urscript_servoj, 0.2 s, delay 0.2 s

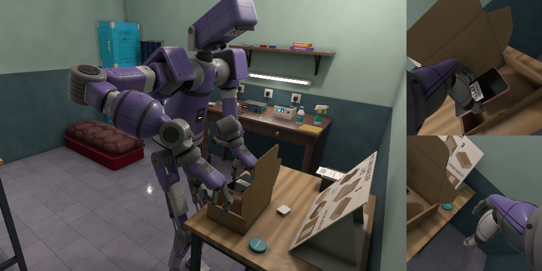R joints 54 95 -54 118 74 -36 17, 408 -379 991, 0 -1 -100, 97 25 0, 68, tips 15 5 125, 24 88 126, 6 88 125, -10 40 66. L joints 31 -4 -57 113 -22 -103 50, 354 -98 910, 1 -1 -100, -100 -1 -1, 67, tips 15 -4 124, 23 -86 125, 6 -86 125, -10 -42 56. Torso joints 493. Base. Camera 750 -846 1429, -58 72 -38, 76 64 5
servoj([0.9367, 1.6645, -0.9504, 2.0573, 1.2948, -0.6276, 0.2946]) # right
rq_move(75) # right
set_thumb([0.015, 0.005, 0.125]) # right
set_index([0.024, 0.088, 0.126]) # right
set_middle([0.006, 0.088, 0.125]) # right
set_ring([-0.010, 0.040, 0.066]) # right
servoj([0.5490, -0.0769, -1.0034, 1.9748, -0.3924, -1.7901, 0.8769]) # left
rq_move(77) # left
set_thumb([0.015, -0.004, 0.124]) # left
set_index([0.023, -0.086, 0.125]) # left
set_middle([0.006, -0.086, 0.125]) # left
set_ring([-0.010, -0.042, 0.056]) # left
set_torso([0.493])
set_base([0.000, 0.000, 0.0000])

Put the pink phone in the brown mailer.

servoj([0.9362, 1.6643, -0.9508, 2.0570, 1.2964, -0.6262, 0.2936]) # right
rq_move(74) # right
servoj([0.6135, -0.1218, -1.0615, 1.8908, -0.3916, -1.8353, 0.9926]) # left
rq_move(117) # left
set_thumb([0.016, -0.023, 0.123]) # left
set_index([0.023, -0.075, 0.124]) # left
set_middle([0.006, -0.078, 0.124]) # left
